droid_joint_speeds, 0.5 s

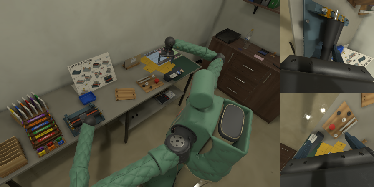R joints 105 95 -87 127 -80 105 -90, 489 -550 1109, 0 0 -100, 83 56 0, 110. L joints 76 62 -88 118 -132 51 139, 792 261 891, 63 -23 -74, 70 -25 67, 32. Torso joints 634. Base. Camera 107 757 2052, 29 -63 -72, -86 -50 9

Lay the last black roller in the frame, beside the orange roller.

[0.00, 0.00, 0.00, 0.00, 0.00, 0.00, 0.00, 0.00, -0.02, 0.00, 0.00, -0.01, -0.02, -0.02, 0.00, 0.99, 0.000, 0.000, 0.000, 0.000]
